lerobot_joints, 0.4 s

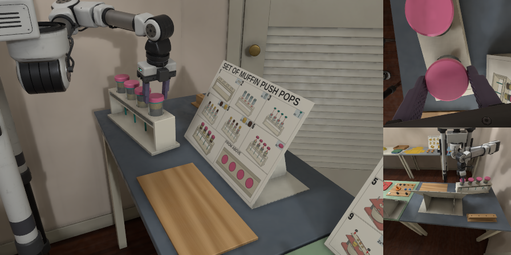R joints -74 103 81 138 78 97 19, 548 57 175, -2 19 -98, 99 11 0, 56. Torso joints 601. Base. Camera 187 -840 550, 43 78 -45, 88 -48 0
{"j1.pos": -74.1, "j2.pos": 103.2, "j3.pos": 80.7, "j4.pos": 138.3, "j5.pos": 77.8, "j6.pos": 96.6, "j7.pos": 19.1, "grip.pos": 51, "t1.pos": 601.0, "forward.pos": 0.0, "left.pos": 0.0, "turn_left.pos": 0.0}

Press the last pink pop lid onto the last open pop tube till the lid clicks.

{"j1.pos": -74.1, "j2.pos": 103.1, "j3.pos": 81.1, "j4.pos": 138.4, "j5.pos": 78.2, "j6.pos": 96.4, "j7.pos": 19.0, "grip.pos": 71, "t1.pos": 601.0, "forward.pos": -0.1, "left.pos": -0.2, "turn_left.pos": 0.0}
